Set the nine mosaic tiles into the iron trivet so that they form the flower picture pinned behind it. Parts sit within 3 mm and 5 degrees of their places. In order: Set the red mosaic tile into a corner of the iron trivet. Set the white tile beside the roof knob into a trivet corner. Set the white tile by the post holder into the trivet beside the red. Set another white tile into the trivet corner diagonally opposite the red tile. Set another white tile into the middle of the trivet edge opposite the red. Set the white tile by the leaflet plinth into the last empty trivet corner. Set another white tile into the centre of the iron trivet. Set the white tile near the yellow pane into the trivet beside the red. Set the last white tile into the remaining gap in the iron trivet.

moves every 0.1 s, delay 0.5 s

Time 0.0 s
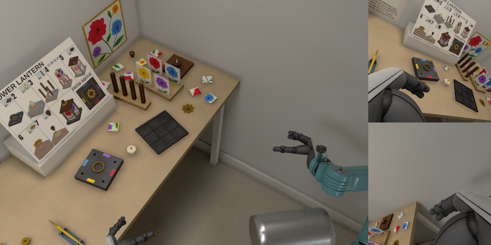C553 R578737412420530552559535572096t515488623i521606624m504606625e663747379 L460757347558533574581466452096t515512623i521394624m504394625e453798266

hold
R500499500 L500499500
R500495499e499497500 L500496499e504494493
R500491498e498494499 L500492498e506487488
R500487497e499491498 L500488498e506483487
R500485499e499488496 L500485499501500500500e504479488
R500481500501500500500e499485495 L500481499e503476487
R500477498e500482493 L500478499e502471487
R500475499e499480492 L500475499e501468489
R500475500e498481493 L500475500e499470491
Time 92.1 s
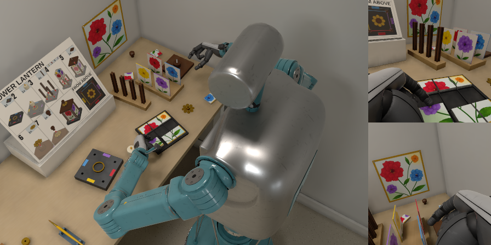C553 R505767537427561469461500592039t515510624i515584626m507543574e611755493 L466808458553571546565500424028t515484624i515425625m506455563e449745351

hold
Lt502491499i500508499
hold
hold
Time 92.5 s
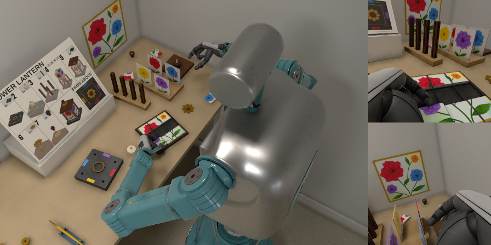C553 R505767537427561469461500592039t515510624i515584626m507543574e611755493 L468811459553571547566500425028t515484624i515425625m506455563e451748353

Lt500496500i500504500
Lt499500500i501500500
Lt499501500i500499500
Lt500502500i501499500
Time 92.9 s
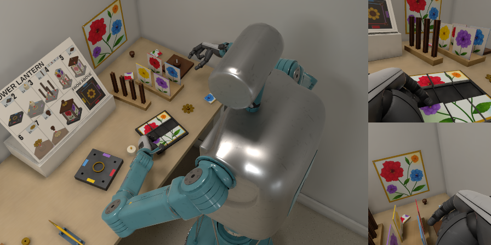C553 R505767537427561469461500592039t515510624i515584626m507543574e611755493 L468811459553571547566500425029t516484624i515425625m506455563e451749353

Lt500502500i500498500
Lt500504500i500495500m500500502
Lt500505500i500493500m500501505
Lt500503500m500500506
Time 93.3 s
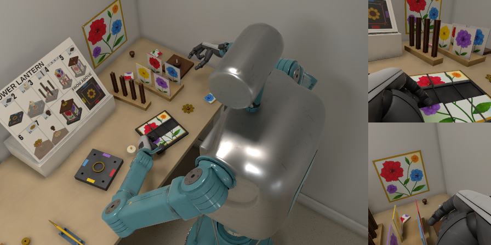C553 R505767537427561469461500592039t515510624i515584626m507543574e611755493 L468811459553571547566500425030t516485625i515424626m506455563e451749353

Lm500500506
Lm500500506
hold
hold
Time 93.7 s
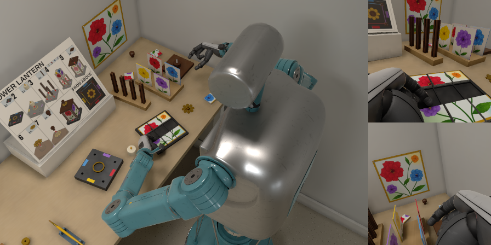C553 R505767537427561469461500592039t515510624i515584626m507543574e611755493 L468811459553571547566500425036t516488625i515419626m506456565e451749353

R502501500500502499500t500499500i500501500 L499492500t499500500m500500501
R504502499501503498500 L498484498
R506504498501505497500 L494477492500498500500
R507505498501507497500 L489472484500495499500m500500501e491486478
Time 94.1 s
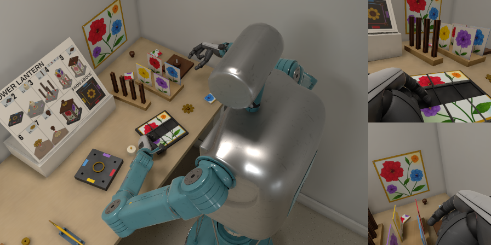C553 R505767537427561469461500592039t515510624i515584626m507543574e611755493 L468811459553571547566500425039t516490625i515417626m506456572e451749353

R510506498501508496500 L480470473501492499500e493485465
R512507498502510495500 L472472463501489499500e498486454
R513508498502511495500 L469476458502487498500e503487450
R513508497501511495500 L468478456502486498500e507485451
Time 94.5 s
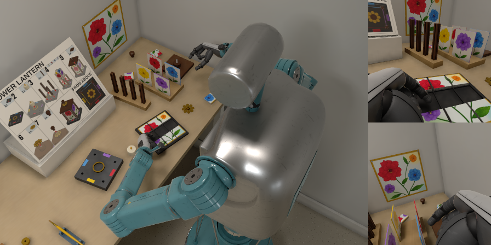C553 R507767537428563472463500593040t515509624i515584626m507543574e612756491 L467807458553571547566500425039t515490625i515417626m506456574e449746350

R513508498501510494500 L467480456502486499500e509483454
R512508498501510494500 L466481456502486499500e511481457
R512509498500511495500 L467482456502487499500
R512509498500511495500 L467482455502487499500
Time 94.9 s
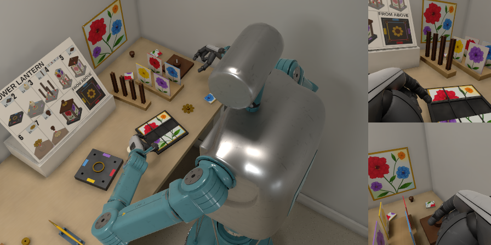C553 R511770536429568483476500597040t515509624i515585626m507543574e612760483 L457794446546570555576500435039t515490625i515417626m506456574e448740332

R512509498500511494500 L467483455502486499500
R512508498500511494500 L466483456502486499500
R512508498499511494500 L466483456502486499500
R512509498499510494500 L467484456502486499500
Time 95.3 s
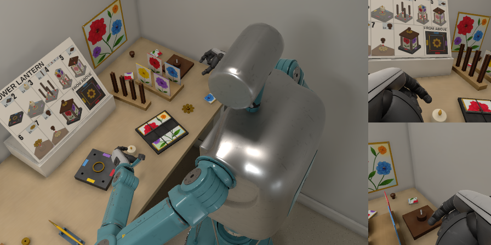C553 R517774536432573495492500600040t515509624i515585626m507543574e610764476 L442785427535567565588500453039t515490625i515417626m506456574e453731312

R512509499499510494500 L467484456502486499500
R512508499499510495500 L467484457502486500500
R510507499499509496500 L471486462501488500500
R508506499499508496500 L477489469501490500500
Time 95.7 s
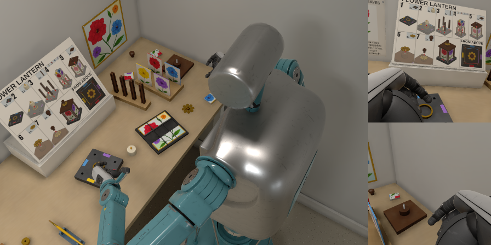C553 R523778535440579507511500599040t515509624i515585626m507543574e608767471 L425776405519565574597500475039t515490625i515417626m506456574e460721299

R505504499499506497500 L483492478501492500500
R504503500500504498500 L488495485501494500500
R502502500500502498500 L492497491
Re501499503 L496498495
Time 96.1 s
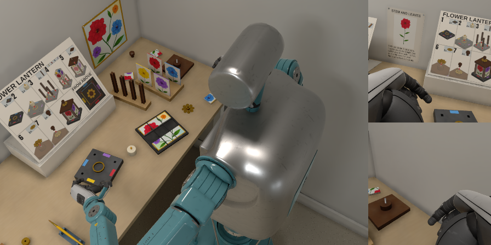C553 R528782535446583513524500597040t515509624i515585626m507543574e605770467 L413770388506563578600500492039t515490625i515417626m506456574e465708291

R500500500 L499499498500499500500
hold
R501500500
hold
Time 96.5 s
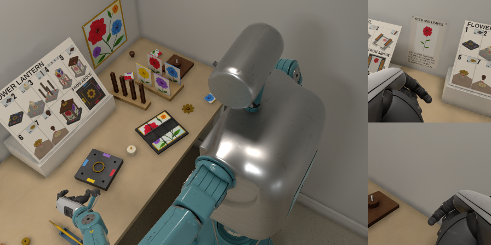C553 R531784535451585517532500595040t515509624i515585626m507543574e603771466 L406767380498562579600500503039t515490625i515417626m506456574e466703290

B501499501
B506495504
B515488510
B526480517
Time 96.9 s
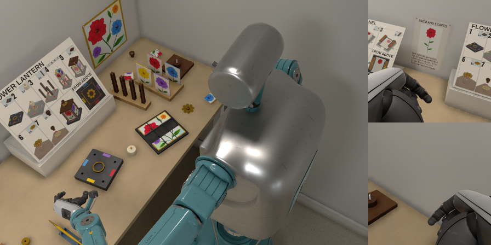C553 R531784535451586517532500595040t515509624i515585626m507543574e604770466 L405766379497562579600500504039t515490625i515417626m506456574e466702290

B536473524
B543468528
B546465530
B547465531
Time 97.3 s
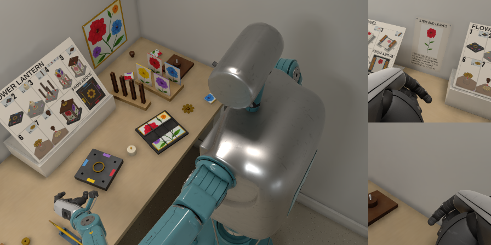C553 R529783537451586516531499595040t515509624i515585626m507543574e602770471 L405766379496561579600500504039t515490625i515417626m506456574e466702293

B545466530
B540470527
B532475522
B523482516
